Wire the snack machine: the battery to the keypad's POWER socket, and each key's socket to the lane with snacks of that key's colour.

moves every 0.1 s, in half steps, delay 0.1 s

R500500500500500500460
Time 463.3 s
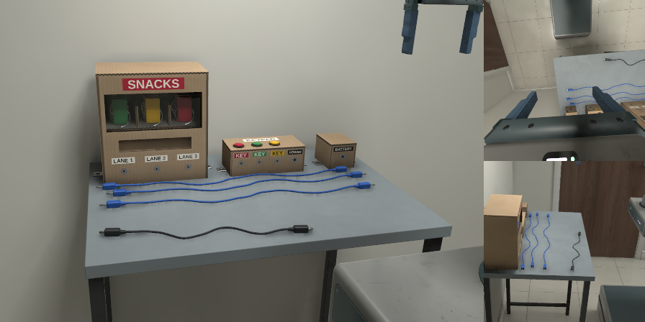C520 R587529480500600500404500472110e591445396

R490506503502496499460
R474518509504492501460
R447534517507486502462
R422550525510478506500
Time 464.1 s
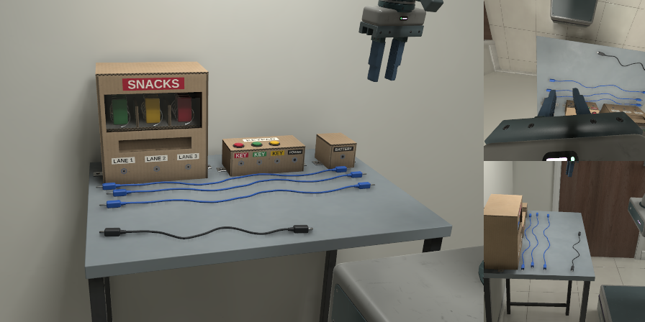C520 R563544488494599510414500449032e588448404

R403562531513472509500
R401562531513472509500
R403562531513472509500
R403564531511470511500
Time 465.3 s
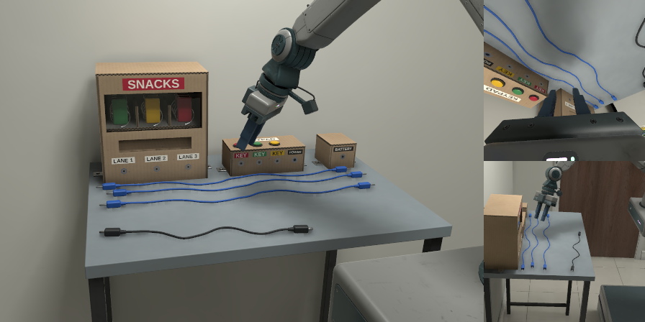C520 R500586507460590516462500408032e573480443

R424550525503478512500
R449534518503486510500
R474514511504492505500
R493504504
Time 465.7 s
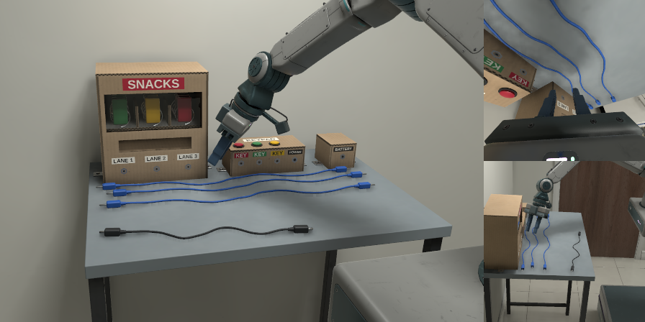C520 R485595512452587512476500403032e568499452

hold
hold
hold
hold
R499522504
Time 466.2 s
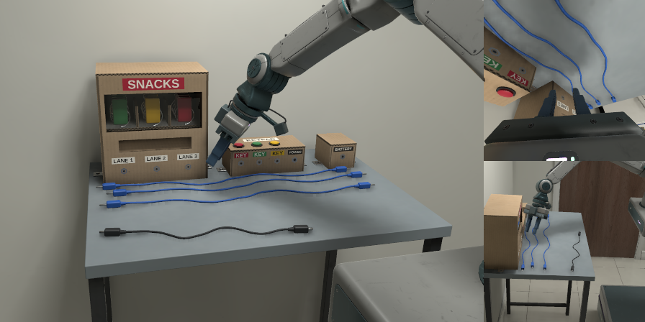C520 R485595512452587512476500403032e568499452

R498544507
R497556505
R499552502501498502500
R500538500
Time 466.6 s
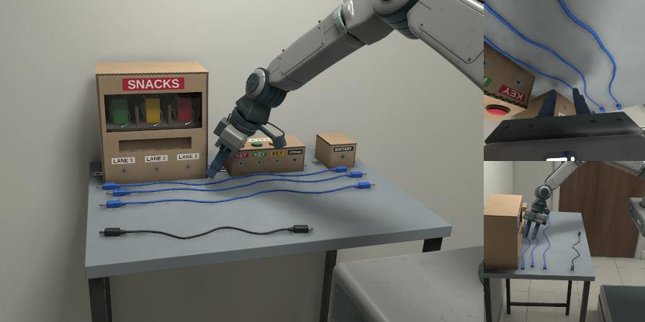C520 R484605513452587512476500403032e566505454

R500522500
R500506500
hold
R500502500500500500468
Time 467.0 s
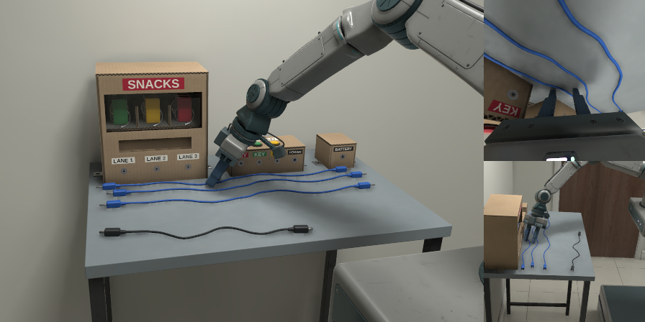C520 R484608513451586512477500403032e567509456

hold
hold
hold
hold
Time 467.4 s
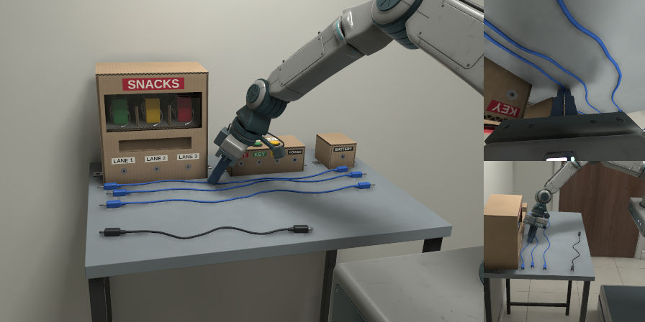C520 R484608513451586512477500403002e567509456

hold
R504494493
R509484479
R518480452
R528482426
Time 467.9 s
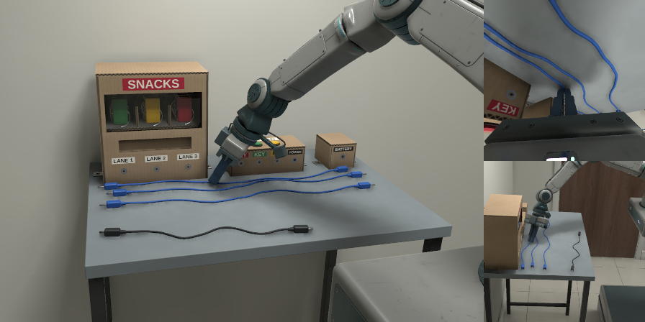C520 R486606510451586512477501403002e569503454

R533490410
R534496404
R535500401
R535500401
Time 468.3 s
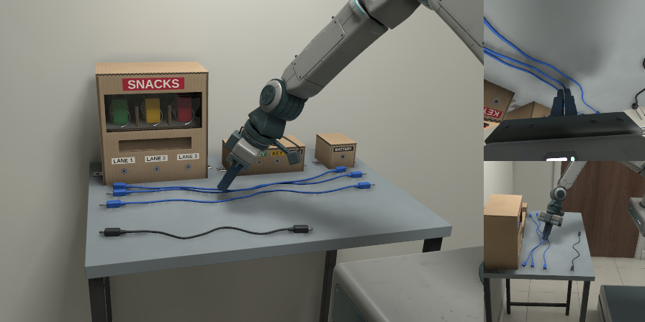C520 R493605490451586513477501403002e574489449

R534504406
R531508415
R522510438
R513508463499500498518
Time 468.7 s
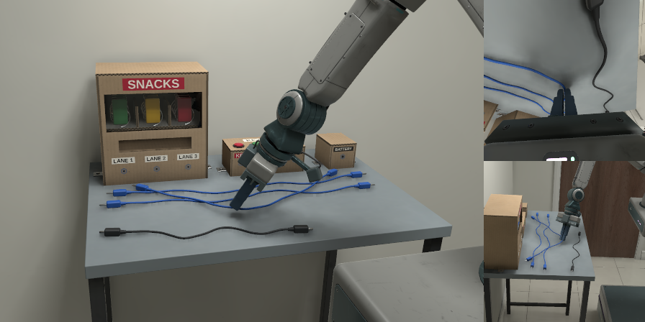C520 R499605473451586512477501403002e575483445

R506506484
hold
hold
hold
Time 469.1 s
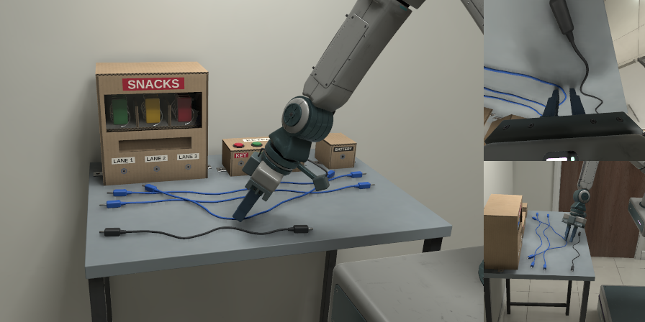C520 R501607468451586512477501403020e574482444

hold
R500488500500500500512
R498474501500502500500
R491458506500508500500
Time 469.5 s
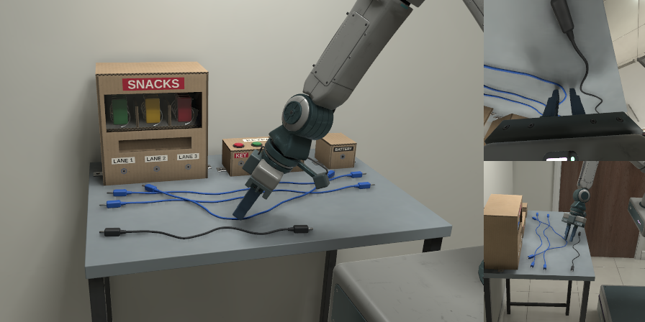C520 R501604468451587513476501403020e575480443

R479454514500512500500
R451466532500516500500
R422482550500518500500
R405496561500518500500
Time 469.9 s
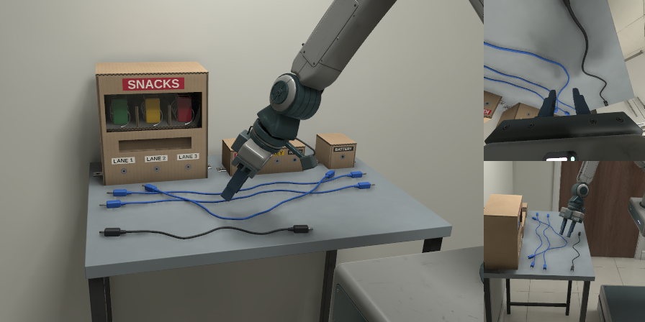C520 R493597473453586517467500406032e570476438

R400500565500520500500
R398498567500520500500
R396498568500520500500
R398500567502518499500
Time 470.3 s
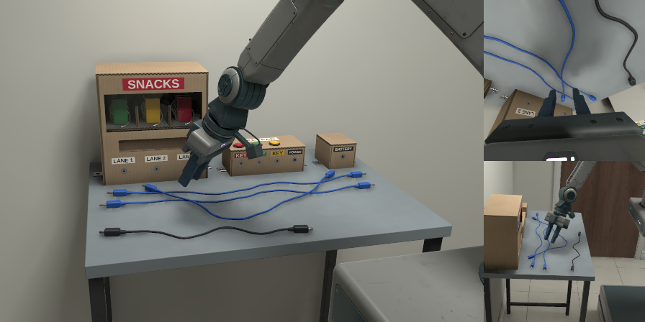C520 R471597487456587523454500411032e550483435

R405500561502518501500
R428500547502514501500
R455500531500508500500
R479500516500504500500
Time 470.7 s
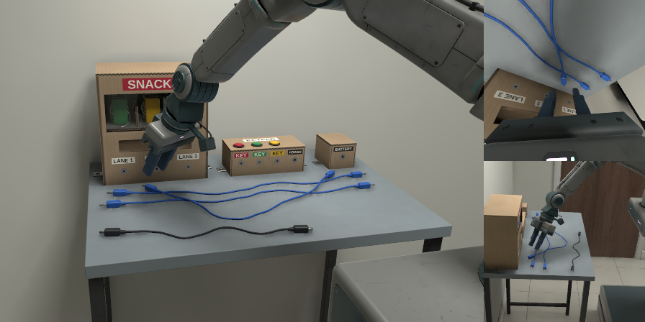C520 R453597498459587528444500417032e533496432

hold
hold
hold
hold
hold
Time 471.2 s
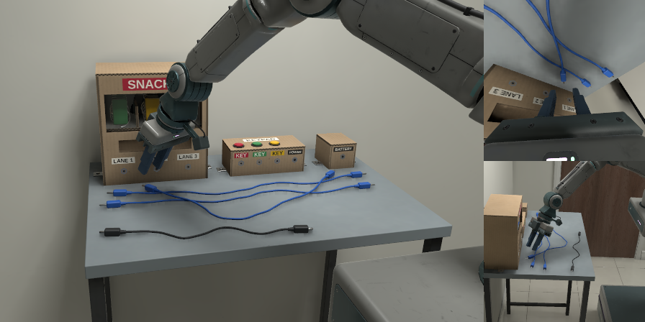C520 R452597500459587528443500418032e531499432

R500516500
R500534500500502500500
R500544500
R500542500501502502500
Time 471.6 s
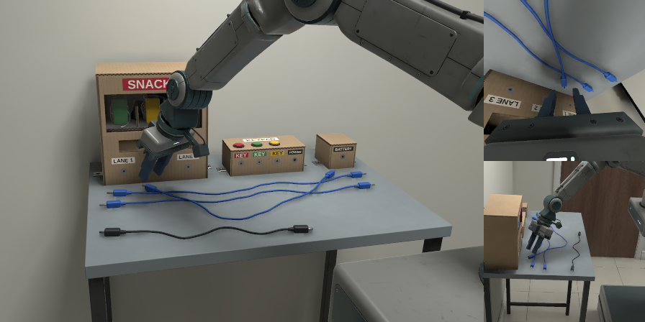C520 R452603500459587529442500418032e529503433

R502532499
R502518501500502500500
hold
R500502500
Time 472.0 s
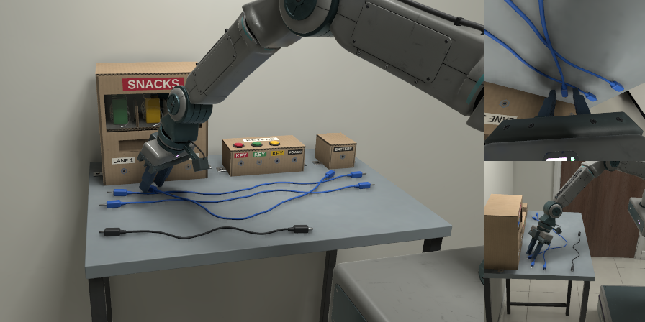C520 R452607500459586529441500419032e529506434

R500500500500500500468
hold
hold
hold
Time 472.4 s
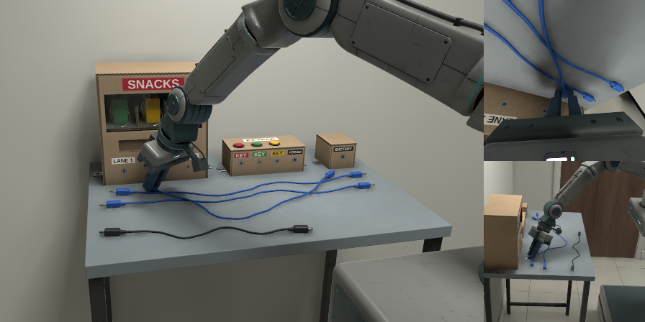C520 R452608500459586529441500419012e529506434

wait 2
R500486500502504499500
R504470501500510500500
R519454503500526500500
R541450507500542500500
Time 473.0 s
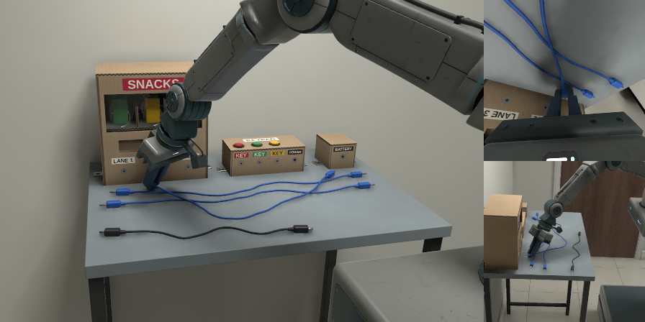C520 R452605500460586531439500421012e528504432

R576460512500554500500
R601480520500560500500
R587504524499556498500
R552520523501548498500
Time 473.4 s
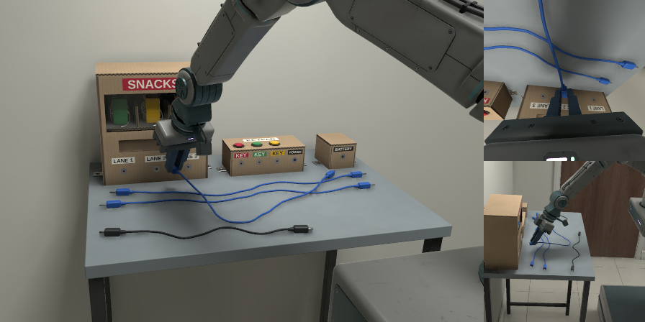C520 R467597502474586543414499449012e524493421

R521524517501530498500
R505520511500514500500
hold
hold
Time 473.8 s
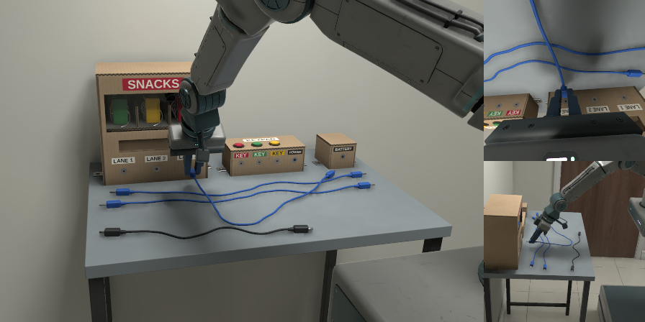C520 R474601507486586548404500472012e518499417

hold
hold
R496502509
R494502516
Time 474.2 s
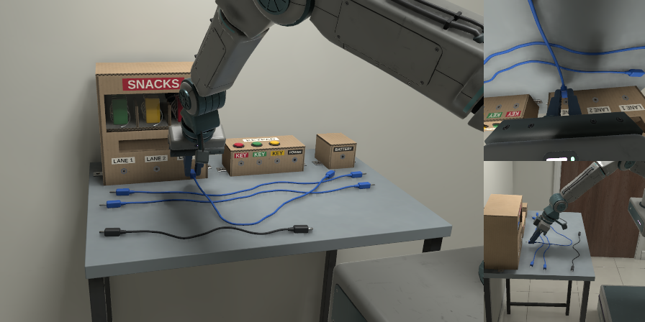C520 R474601507485586548404500471012e518498417

R495502518
R494498516
R495498514
R497500513
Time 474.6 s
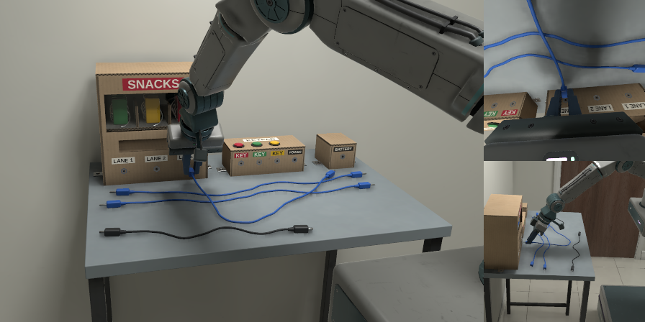C520 R473601510485586548404500471012e518501419

R497500513
R499500511
R498500509
hold
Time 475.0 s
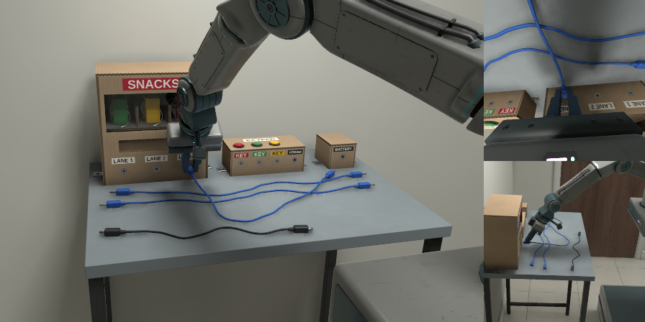C520 R472601512486587548404500471012e518503421

hold
R495500514
R494500522
R494500524
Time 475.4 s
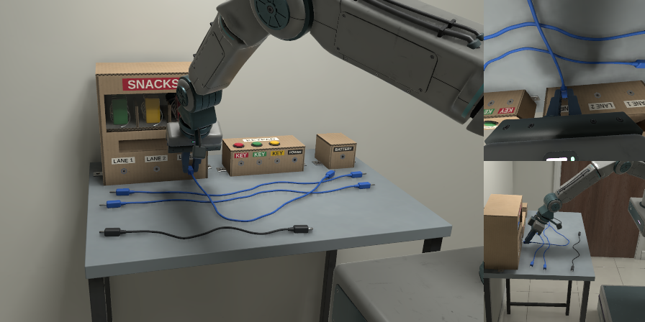C520 R472601513486587547404500472012e518504422

R493500527
hold
hold
R496500518
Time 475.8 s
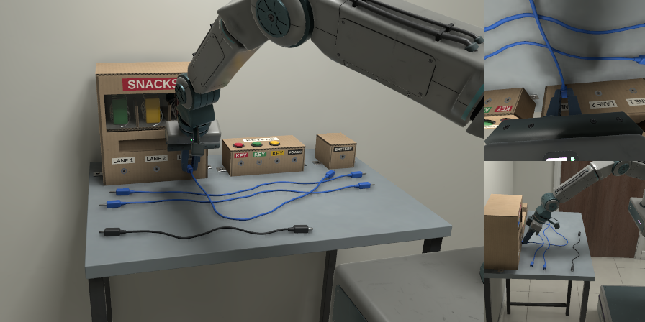C520 R471601514486587547404500472012e519506423

hold
R496500516
R498500507
R501500498
R503500495
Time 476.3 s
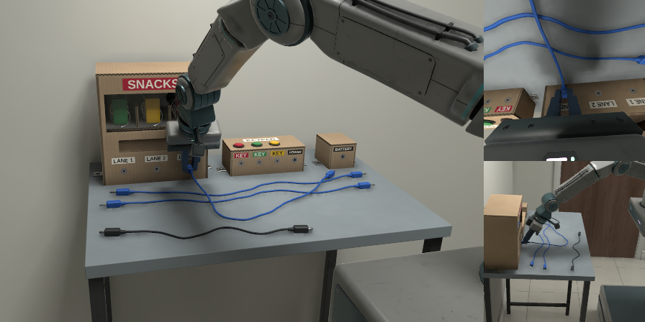C520 R471601514485587548404500471012e519505422

hold
R503500497
hold
R503500495499502498520
hold
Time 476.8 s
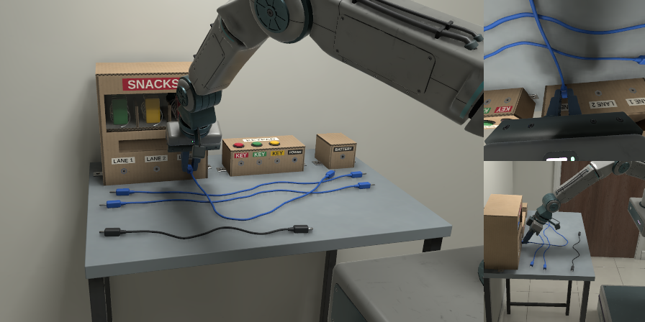C520 R471601514485586548404500471012e518504421

R501500498500500500500
R500500500
R501500502
hold
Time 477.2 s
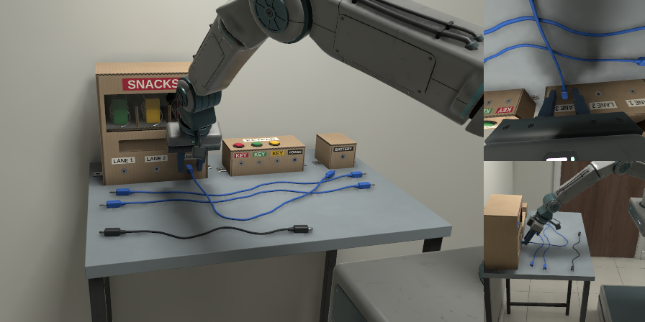C520 R472601514486586548404500472032e518504421

hold
R502488493502498499500
R502478485502492499500
R493468475502476501500
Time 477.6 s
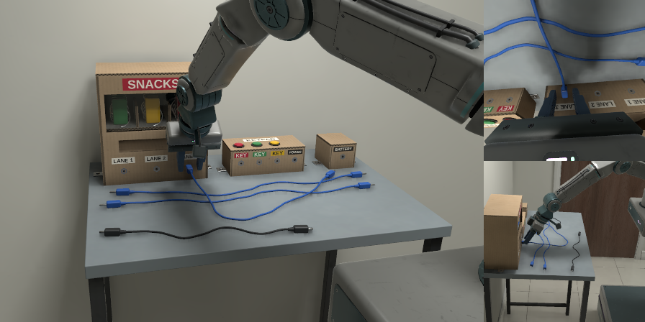C520 R472600513485586549405500470032e518503421

R484470471505458503500
R462480469507446504500
R442496468508440506500
R431504469508438508500
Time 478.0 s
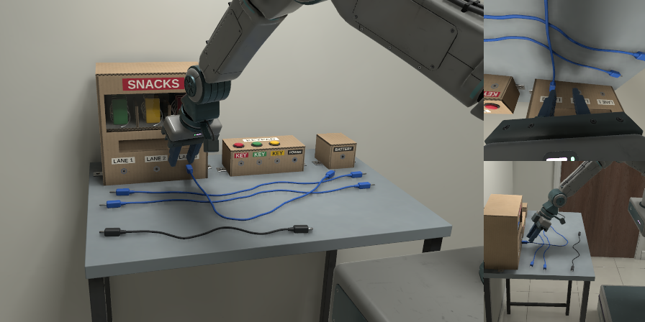C520 R464595505465583543423500436032e529493426

R432504471506436509500
R432502471505436509500
R432504471503436512500
R433504468503438512500
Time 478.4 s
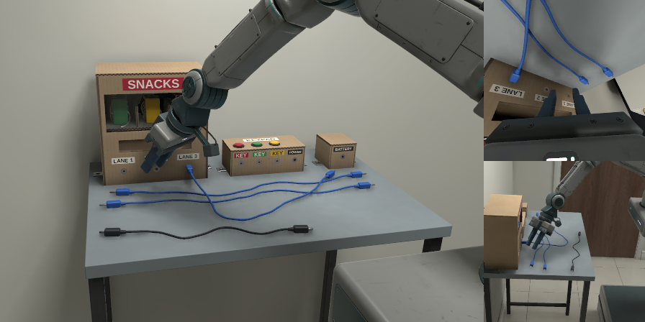C520 R449596498443578525461500408032e542501442

R439502473503442512500
R452502478500454508500
R472504487500468506500
R485502492499484504500
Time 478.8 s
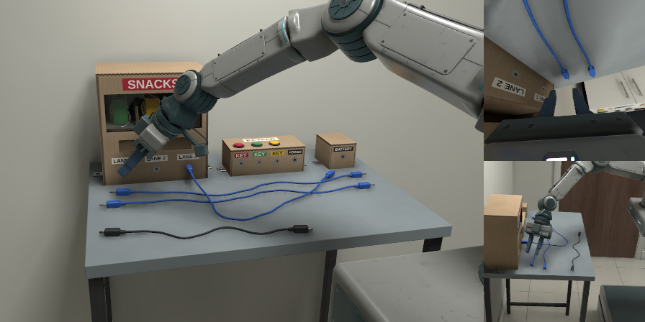C520 R439596494434575506492500400032e546514449

hold
hold
R502502499500500500500
R502504499
R500518500500496500500
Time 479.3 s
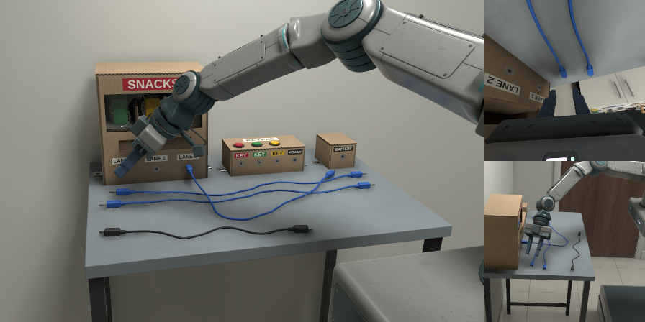C520 R438596493433574503496500400032e546518450

R499536498500492500500
R499548498500492500500
R499548498500494500500
R500536500
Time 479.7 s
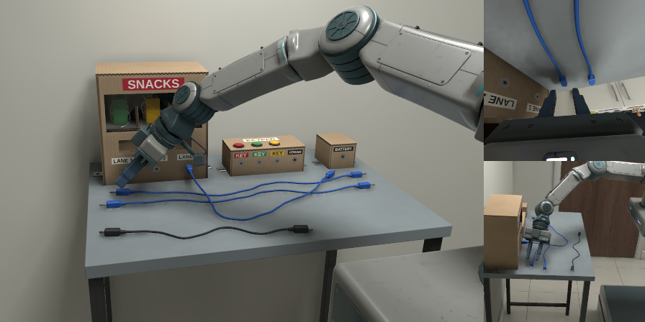C520 R438603493433574500501500400032e546524451

R500522500
hold
hold
hold
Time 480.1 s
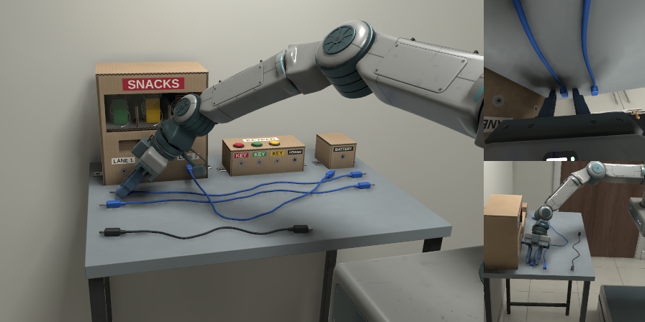C520 R438608493433574499502500400031e545528451

R500504500499500498468
hold
hold
hold
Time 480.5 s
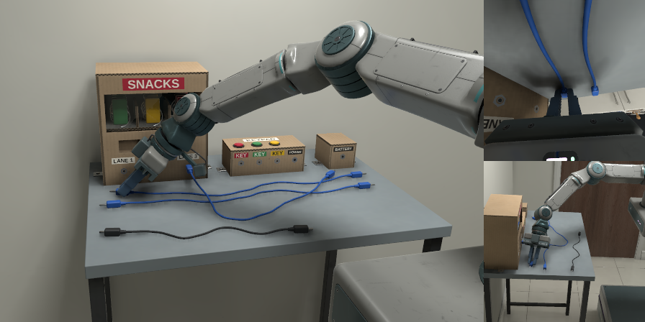C520 R438608493433574499502500400012e545528451

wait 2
R499490498500502500500
R499476498500508500500
R500458500500522500500
R500452500500538500500
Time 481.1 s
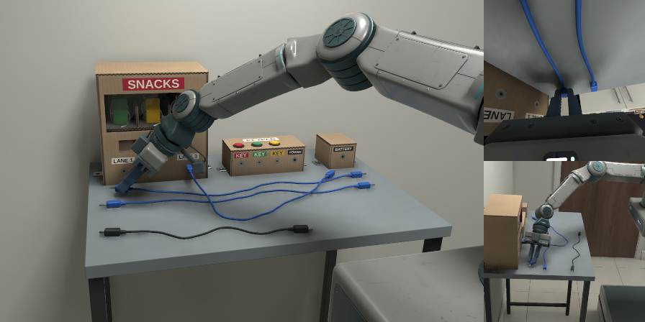C520 R438603493433574504494500400012e545522450

R502464499499552498500
R504480501499558498500
R505490503502562499500
R505494503502562499500
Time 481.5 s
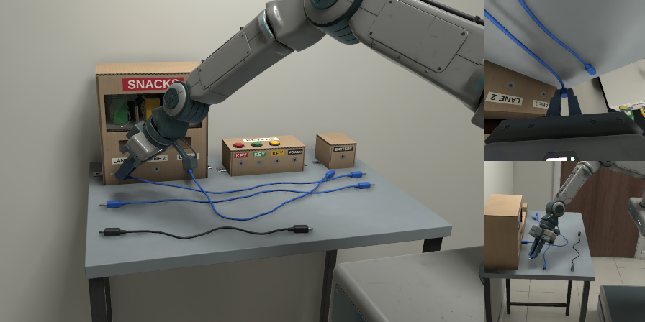C520 R438598493439574527459500409012e538507442

R505494503501562498500
R505494503501562498500
R503494503502564499500
R502498501502562499500
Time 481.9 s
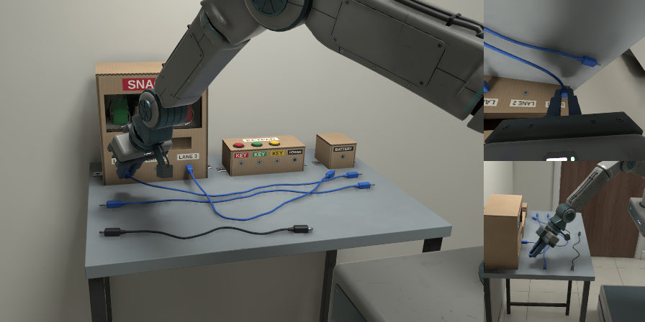C520 R440598494461575554419500441012e511503409

R497508505502554499500
R494520510502544499500
R496526509501528498500
R497520505500512500500
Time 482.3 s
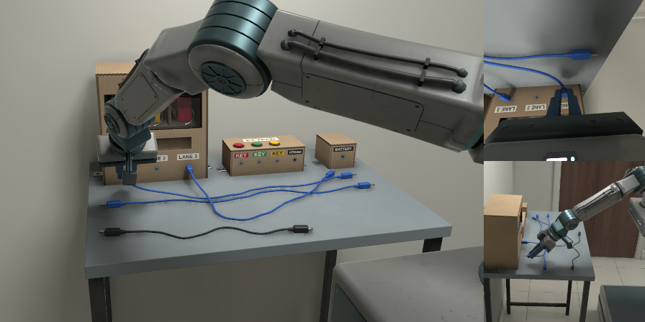C520 R439601496480574564405501470012e500521395

R501510502500504500500
hold
hold
hold
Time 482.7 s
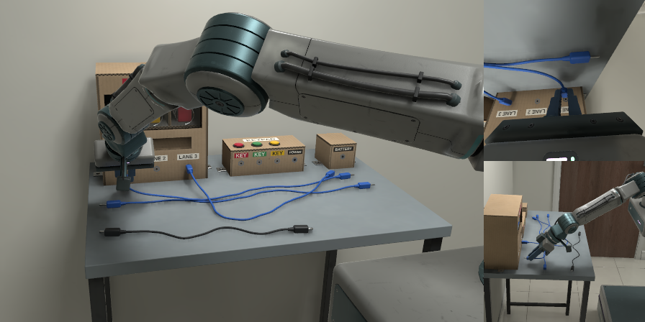C520 R439602497481574565404501472012e500523395

R499500511
R495500520501500502500
R496502522
R494500516
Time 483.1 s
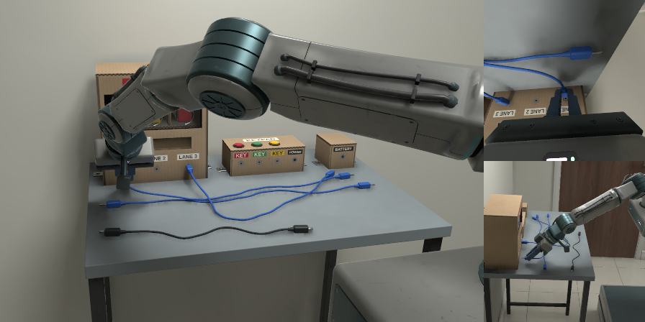C520 R438602500481574565404500472012e501525399

R495498512
R497500513
R497500513
R497500511
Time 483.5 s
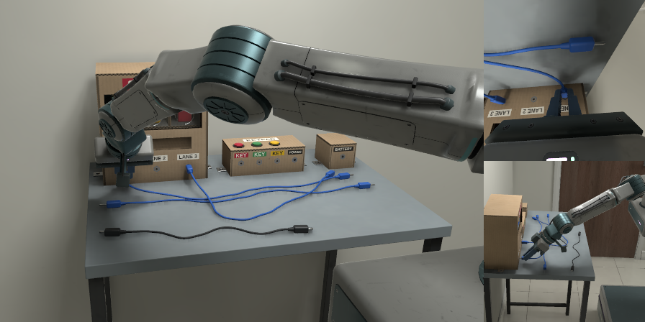C520 R437602502481574565404500472012e502527401

R498500509
hold
hold
R495500514
R494500522
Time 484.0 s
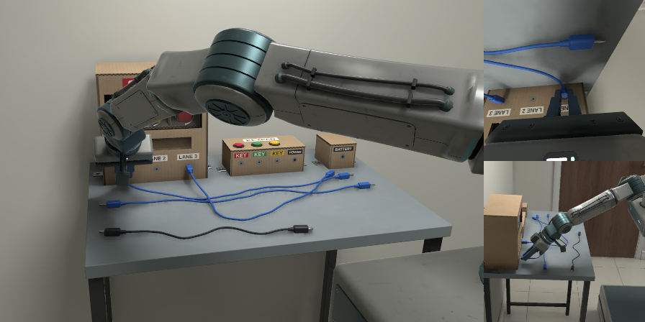C520 R437602502481574564404500472012e502529403

R494500524
R492502525
R492502525
R495502520
